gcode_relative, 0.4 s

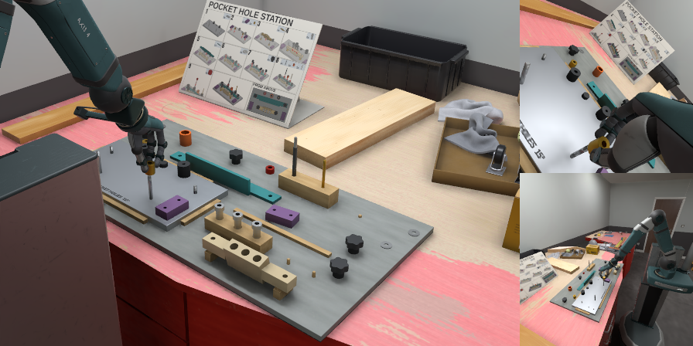R 185 -462 122, 0 1 -100, 23 -97 -1, 13, tips 15 33 124, 23 60 125, 6 62 126. Base. Camera -740 291 779, 55 -67 -50, -77 -64 1

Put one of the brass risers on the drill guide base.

G91 G1 X1.6 Y-0.2 Z-0.3 A0.0 B0.0 C0.0 S0.0
